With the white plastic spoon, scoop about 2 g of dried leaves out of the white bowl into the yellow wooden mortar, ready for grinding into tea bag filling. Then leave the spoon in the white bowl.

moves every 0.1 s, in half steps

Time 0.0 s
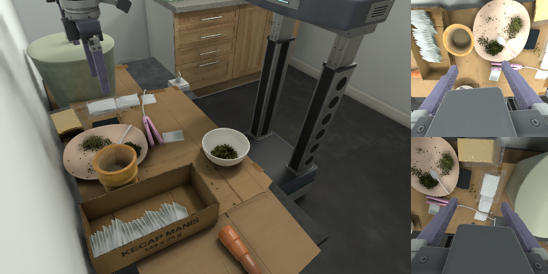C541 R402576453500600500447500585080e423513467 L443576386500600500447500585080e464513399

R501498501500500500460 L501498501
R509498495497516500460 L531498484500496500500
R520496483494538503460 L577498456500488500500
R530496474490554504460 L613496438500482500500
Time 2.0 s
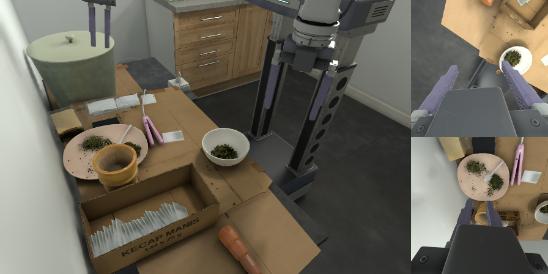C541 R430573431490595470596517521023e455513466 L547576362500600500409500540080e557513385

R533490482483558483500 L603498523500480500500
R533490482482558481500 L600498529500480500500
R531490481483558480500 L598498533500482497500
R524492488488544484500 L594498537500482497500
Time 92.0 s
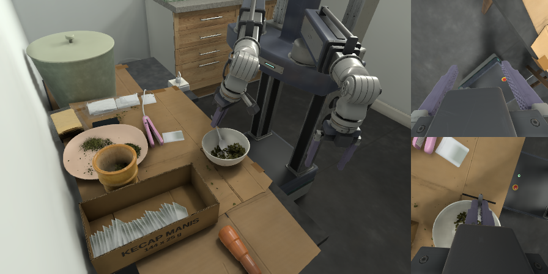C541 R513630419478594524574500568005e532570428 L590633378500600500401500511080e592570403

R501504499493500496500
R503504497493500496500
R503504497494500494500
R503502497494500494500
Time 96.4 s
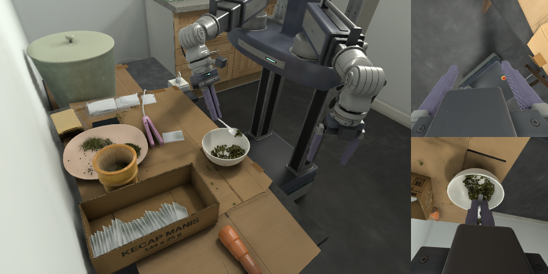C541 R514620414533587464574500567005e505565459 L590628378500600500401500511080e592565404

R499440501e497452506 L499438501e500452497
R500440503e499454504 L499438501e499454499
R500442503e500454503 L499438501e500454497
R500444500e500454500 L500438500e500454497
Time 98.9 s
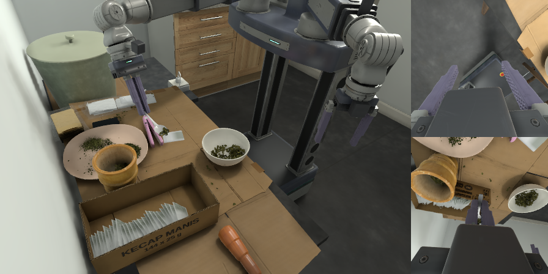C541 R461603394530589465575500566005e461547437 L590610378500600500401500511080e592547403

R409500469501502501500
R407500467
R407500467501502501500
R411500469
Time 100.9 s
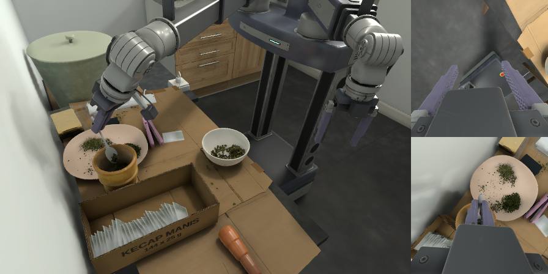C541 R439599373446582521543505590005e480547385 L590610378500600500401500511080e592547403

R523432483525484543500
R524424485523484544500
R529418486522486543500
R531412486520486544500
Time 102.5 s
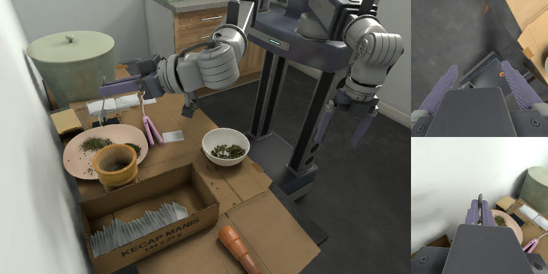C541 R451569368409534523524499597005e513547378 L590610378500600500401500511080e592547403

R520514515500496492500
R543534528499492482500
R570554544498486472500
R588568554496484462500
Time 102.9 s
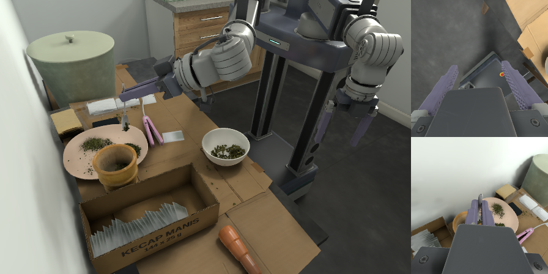C541 R461577374413547516517497599005e519547386 L590610378500600500401500511080e592547403

R598576558497482459500
R602574557497480456500
R601570556497480456500
R601568556497480456500
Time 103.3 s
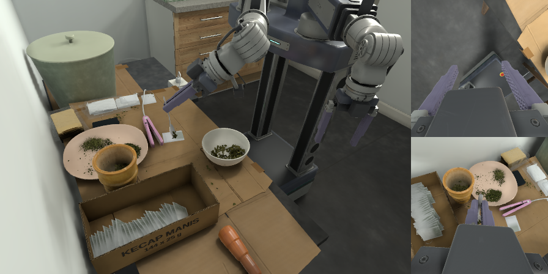C541 R482592385430571503501497600005e529547406 L590610378500600500401500511080e592547403

R599560551497480456500
R600554549498482458500
R581540541498484466500
R559526529498488474500
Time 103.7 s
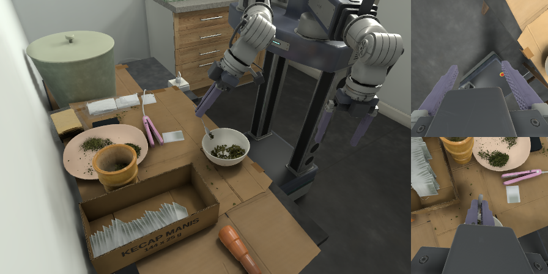C541 R501602394450587494488500599005e535547422 L590610378500600500401500511080e592547403

R531514518499494484500
hold
hold
hold
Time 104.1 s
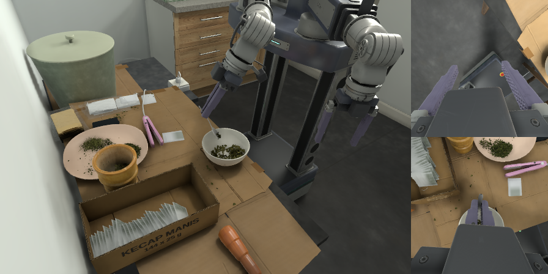C541 R503603396455589494487500599005e535547425 L590610378500600500401500511080e592547403

R499498501
hold
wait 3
R499502501 L499502501
R499514501e500516500 L499512501e500516500
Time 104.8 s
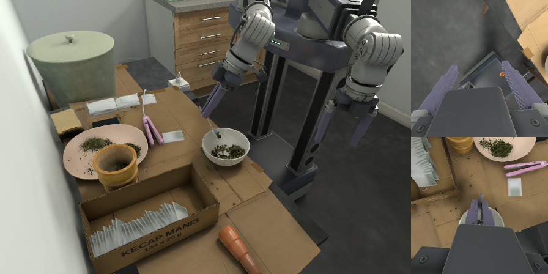C541 R503603396455589494487500599005e535548425 L590610378500600500401500511080e592548403

R499530501e500532500 L499530501e500532500
R499546501e497542500 L499546501e500542500
R499558501e494548500 L499556501e500548500
R499558501e494546500 L499558501e500546500
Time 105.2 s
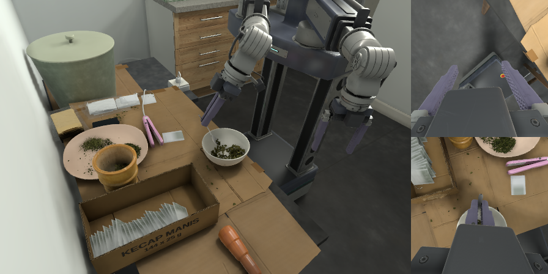C541 R503612395456589494487500599005e535556424 L590618378500600500401500511080e592556403

R500556503e497546500 L500558503e500546500
R500554503e500546500 L500556503e500546500
R500554503e500546500 L499556501e500546500
R500546500e504546499 L499550501e500546497
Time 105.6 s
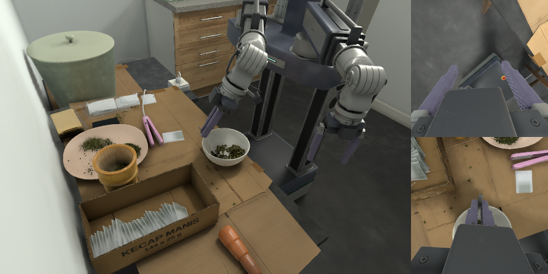C541 R503622396456590494487500599005e534566425 L590628378500600500401500511080e592566403

R500532500e508538500 L499536501e500538497
hold
hold
hold
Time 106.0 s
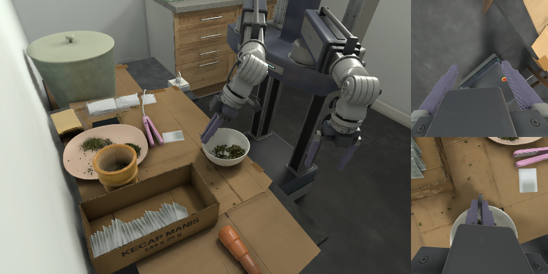C541 R503626395455589494487500599005e536570424 L590633378500600500401500511080e592570403

hold
hold
R499502501501500496500
R499506501500500492500
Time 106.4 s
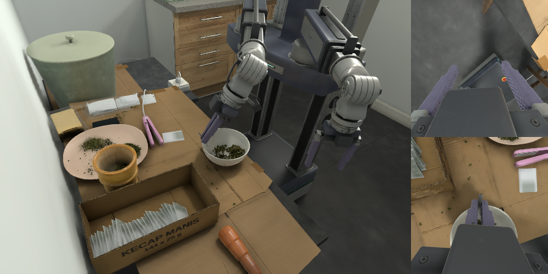C541 R503626396455589494487500599005e535570424 L590633378500600500401500511080e592570403

R499508501500500489500
R501508501500500489500
R501508501502500490500
R503506503502500490500
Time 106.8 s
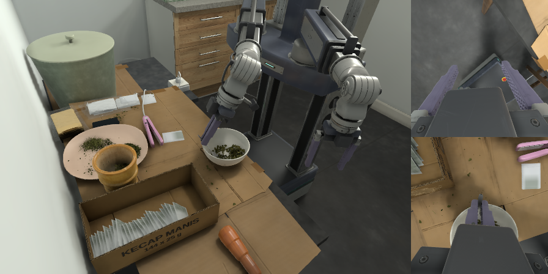C541 R504628396462592495487500599005e532570424 L590633378500600500401500511080e592570403

R503506503502500490500
R503504503500500492500
R504504501500500492500
R504502501502500493500
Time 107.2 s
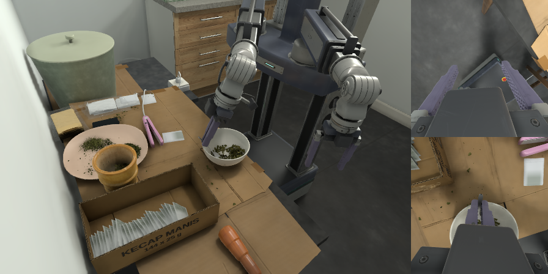C541 R504630396467594495487501599005e529570424 L590633378500600500401500511080e592570403

R504502501502500493500
R504502501502500493500
R506502503500500494500
R506502503500500494500
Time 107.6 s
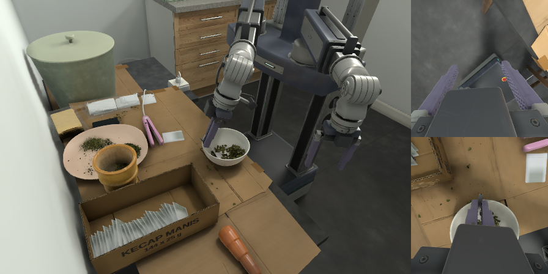C541 R506631396472596496487500599005e528570423 L590633378500600500401500511080e592570403

R506502503500500494500
R504502501502500493500
R507502502500500494500
R506500503500500494500
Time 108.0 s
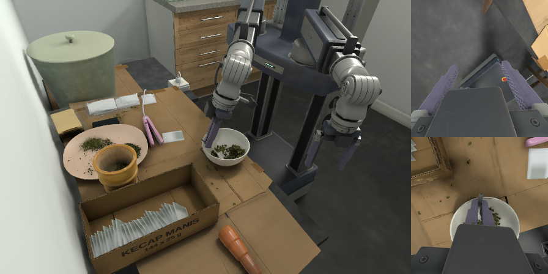C541 R507631396476597497487500599005e527570423 L590633378500600500401500511080e592570403

R506500503500500494500
R506500503500500494500
R506500503500500494500
R506500503500500494500
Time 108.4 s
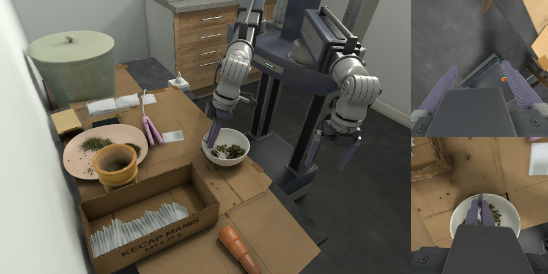C541 R508632396479598497487501599005e526570423 L590633378500600500401500511080e592570403

R504500504502500493500
R503502503500500492500
R503502503502500490500
R503502503500500489500
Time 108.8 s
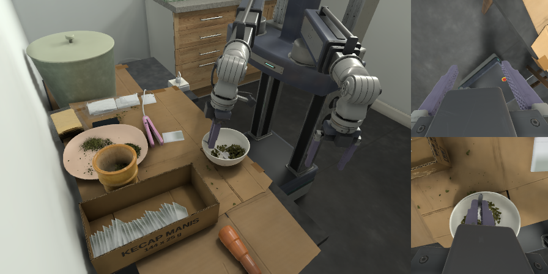C541 R509632397484599497487501599005e524570423 L590633378500600500401500511080e592570403

R501500501502500487500
R501500501502500487500
R503500503503500489500
R501500504502500490500
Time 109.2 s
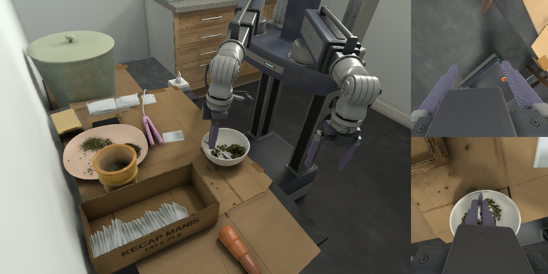C541 R510633397494600499487500599005e520570422 L590633378500600500401500511080e592570403

R503498503500500489500
R503498503500500489500
R504498504502500490500
R503498506502500490500
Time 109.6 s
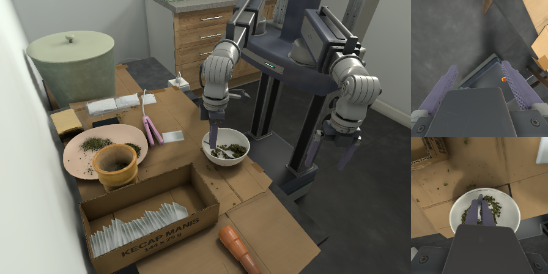C541 R511633397500600499487501599005e517570422 L590633378500600500401500511080e592570403

R504496504500500489500
R503496503502500487500
R503496503503500489500
R503496503502500487500
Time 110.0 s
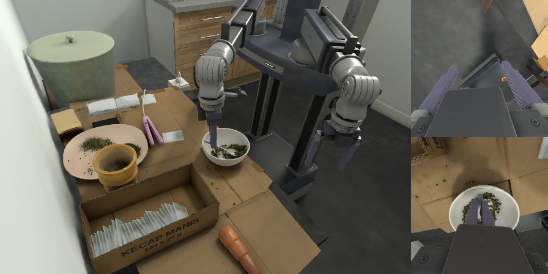C541 R512633398509600501487500599005e513570421 L590633378500600500401500511080e592570403

R501492504502500479500
R496486504502500470500
R490482504503500466500
R489476503505500465500
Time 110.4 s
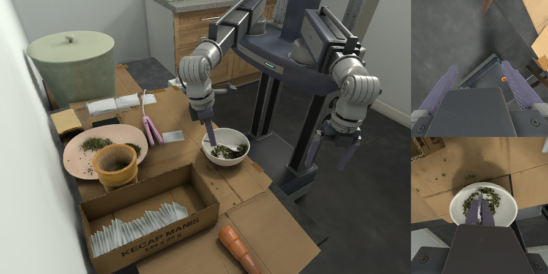C541 R511631398527596503487501599005e503570420 L590633378500600500401500511080e592570403

R487470504506500463500
R486468503505498465500
R490476501503500477500
R497488503500500492500
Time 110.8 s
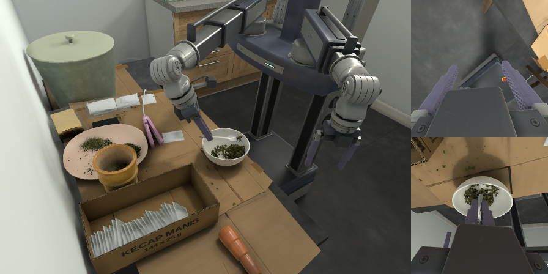C541 R509626398547588506487500599005e490570417 L590633378500600500401500511080e592570403

R500496503
hold
hold
R499494501 L499494501
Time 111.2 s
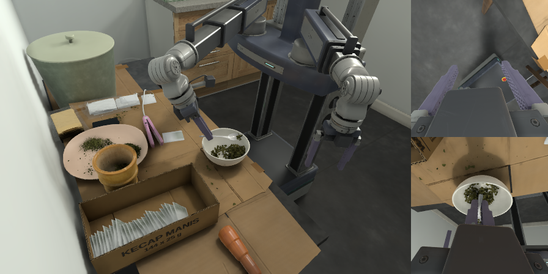C541 R509625399548587506487501599005e490570418 L590633378500600500401500511080e592570403

R499484501e501486499 L499484501e500486497
R499468501e501470499 L499466501e501470499
R500452503e499458499 L501450501e501458499
R501440501e494452497 L501440501e501452499
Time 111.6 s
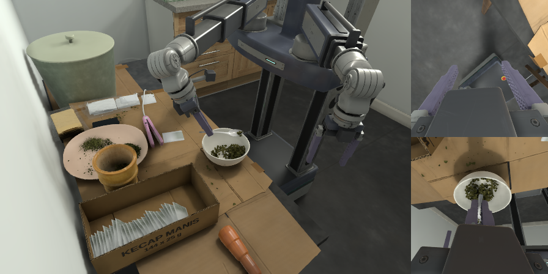C541 R509621399548588506487501599005e490565418 L589629378500600500401500511080e592565403

R499438501e492452497 L499438501e500452500
R499440501e494454497 L499438501e499454499
R499442501e497454497 L499440501e499454499
R500444503e499454499 L500438503e501454499
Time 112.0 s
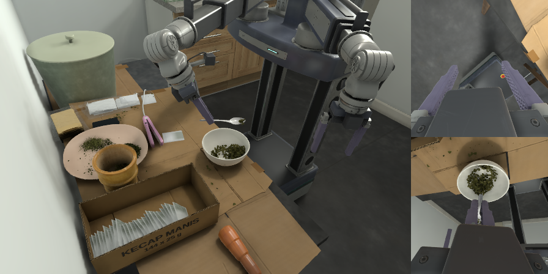C541 R509610399549587506487501599005e489555418 L590619378500600500401500511080e592555403

R500450503e503454500 L499446501e500454500
R500464503e508462500 L499458501e500462497
R500482500
hold
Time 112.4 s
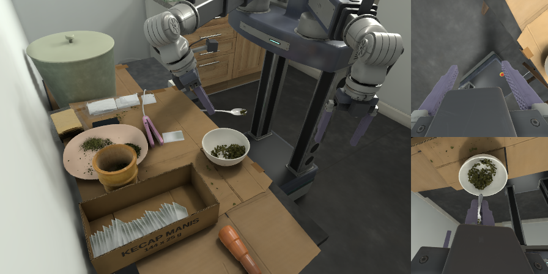C541 R509602399548588506487501599005e490547418 L590610378500600500401500511080e592547403

hold
hold
hold
R487498501500504500500
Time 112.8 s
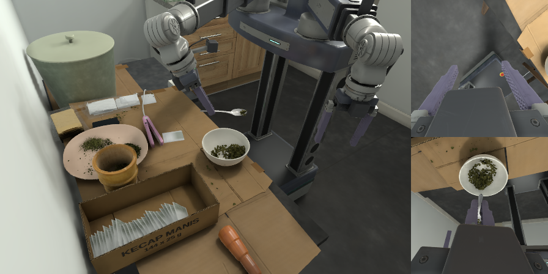C541 R509602398548588506487501599005e490547418 L590610378500600500401500511080e592547403

R472498499500508500500
R448498495500518500500
R427498490501526501500
R407500490501532501500
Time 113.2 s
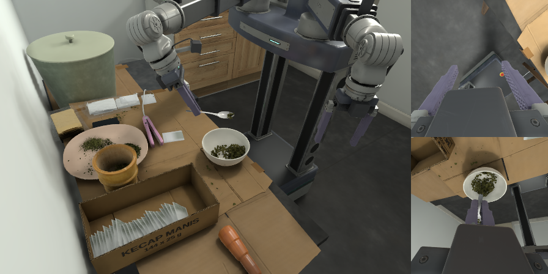C541 R497602397548588500501500600005e481547419 L590610378500600500401500511080e592547403

R398500487500534503500
R394500485500538503500
R394500485500538503500
R397500485500538503500
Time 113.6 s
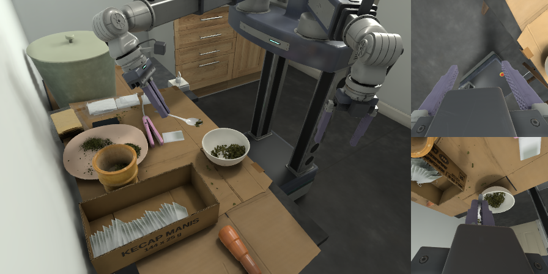C541 R478603394546588489524500597005e464547422 L589610378500600500401500511080e592547403

R400500485500538503500
R404500484500538503500
R406500483500538503500
R407500481500540503500
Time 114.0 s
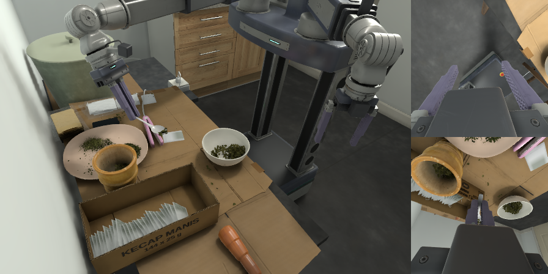C541 R456603390539589476552500585005e449547424 L589610378500600500401500511080e592547403

R408500480500538503500
R410500478500538503500
R416500479501536501500
R435498485501528501500
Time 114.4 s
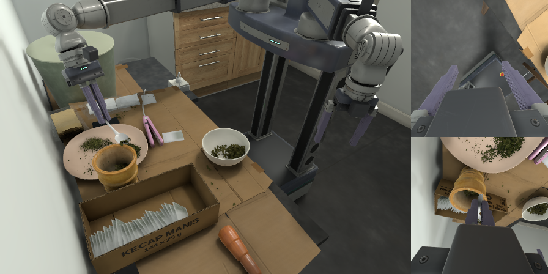C541 R438604385531590468573500569005e437547424 L589610378500600500401500511080e592547403

R459500489500518503500
R482510493507504513500
R495520491517494523500
R503524489523488530500
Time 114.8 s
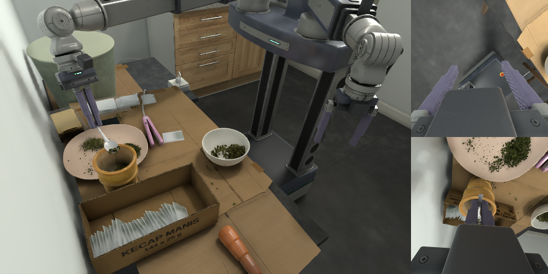C541 R434607383520594474574503568005e437547420 L589610378500600500401500511080e592547403

R504522487526486536500
R505516485526484539500
R505508485528482540500
R505500485529482542500
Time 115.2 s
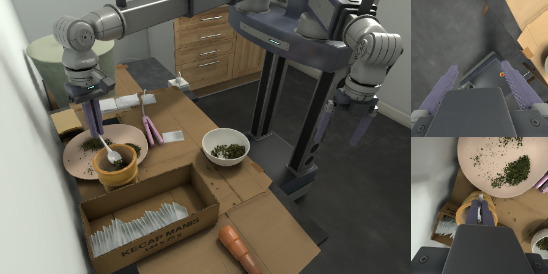C541 R435610380495600494564508577005e450547406 L589610378500600500401500511080e592547403

R506490486529482542500
R509482486529484542500
R509472486529484539500
R510464485529484539500
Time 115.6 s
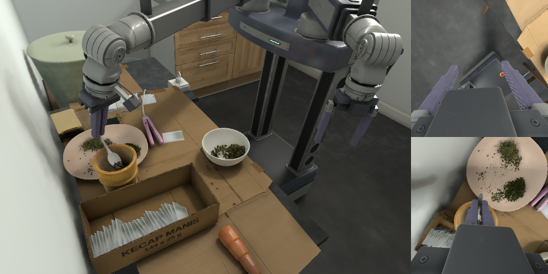C541 R437606376467594511551508585005e467547393 L590610378500600500401500511080e592547403

R513456485528486540500
R517446483526486542500
R520438483526486544500
R523430483525484543500
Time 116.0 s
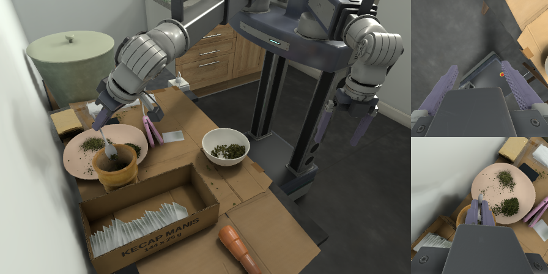C541 R441595372440577523540505591005e485547383 L590610378500600500401500511080e592547403

R526424486523484544500
R529418486523486544500
R531412486520486544500
R533406485519486546500
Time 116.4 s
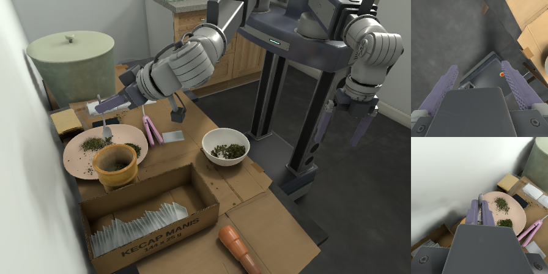C541 R446581369420554525531501595005e503547378 L590610378500600500401500511080e592547403

R533408491518486544500
R521436496511490528500
hold
hold
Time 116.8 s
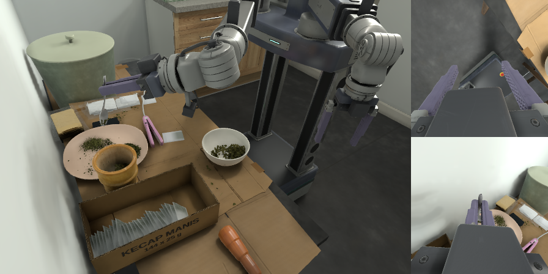C541 R451569368409534523524499597005e513547379 L590610378500600500401500511080e592547404

R497498500500500500500
hold
hold
hold
hold
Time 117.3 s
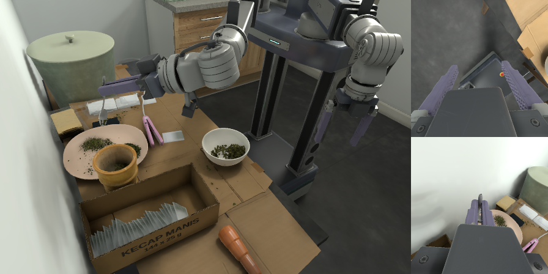C541 R451569368409534523524499597005e513547378 L590610378500600500401500511080e592547404

R518516516500498492500
R542534532499492482500
R568554551498488472500
R585570562495484463500
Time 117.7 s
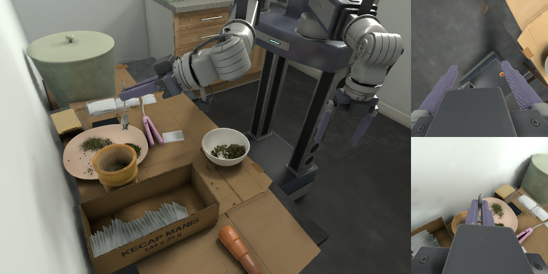C541 R461577375413547517517497598005e519547387 L590610378500600500401500511080e592547404

R595576567495482457500
R596574565495482457500
R598572564497482456500
R596566563497482456500
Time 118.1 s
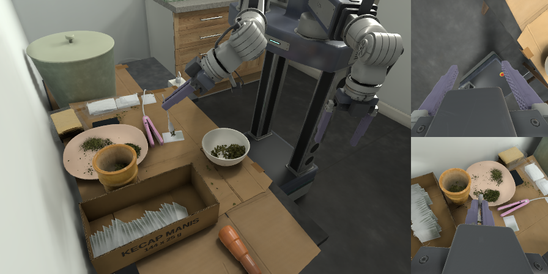C541 R481592388430571504503497600005e528547408 L590610378500600500401500511080e592547403

R596560563497484456500
R595554561497484459500
R580540548498486466500
R559528535498490474500
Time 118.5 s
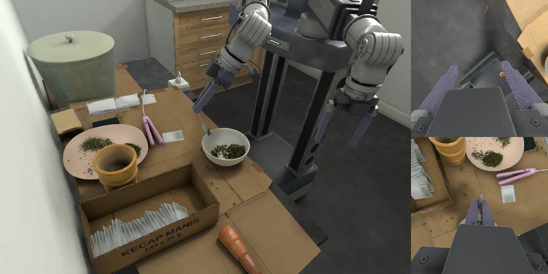C541 R499602399451587496492500600005e533547425 L590610378500600500401500511080e592547403

R531514518499494484500
R510504507
hold
hold
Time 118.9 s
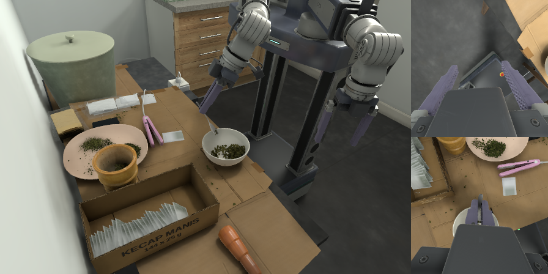C541 R502603400455589495490500600005e534547428 L590610378500600500401500511080e592547403

R497498503
hold
R497498503
R497498503
hold
